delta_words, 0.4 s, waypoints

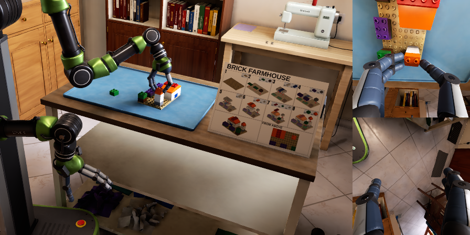R -225 815 937, 51 86 -5, 85 -52 -7, 126, tips 0 -75 146, 12 74 147, -12 74 147. L -26 724 1555, -5 100 1, 88 5 -47, 32, tips 0 26 145, 12 -23 146, -12 -23 147. Base. Camera 817, 3 49 87, 100 -7 0

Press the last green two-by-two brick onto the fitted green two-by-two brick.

R right 0i500500500m500500500 L left 70 up 31 away 26 tipaway 3 cw 5 tipright 3 open 12t500505501i500493500m500493500 B500500500
